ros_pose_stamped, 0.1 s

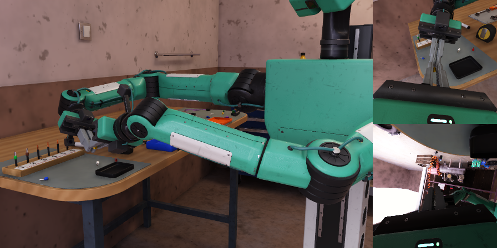R 538 -463 944, 36 84 -41, -91 22 -35, 4. L 540 -434 957, -6 -91 -41, -91 22 -34, 9. Camera 1104 266 1179, -79 -59 -19, -60 80 0
right_pose: {position: {x: 0.5380, y: -0.4629, z: 0.9439}, orientation: {x: -0.590, y: 0.598, z: 0.206, w: 0.502}}
right_gripper: {position: 0.0042}
left_pose: {position: {x: 0.5402, y: -0.4336, z: 0.9569}, orientation: {x: 0.445, y: -0.713, z: 0.438, w: 0.318}}
left_gripper: {position: 0.0086}

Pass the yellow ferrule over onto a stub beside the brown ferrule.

right_pose: {position: {x: 0.5382, y: -0.4630, z: 0.9441}, orientation: {x: -0.589, y: 0.598, z: 0.205, w: 0.503}}
right_gripper: {position: 0.0005}
left_pose: {position: {x: 0.5403, y: -0.4332, z: 0.9573}, orientation: {x: 0.445, y: -0.713, z: 0.439, w: 0.319}}
left_gripper: {position: 0.0215}
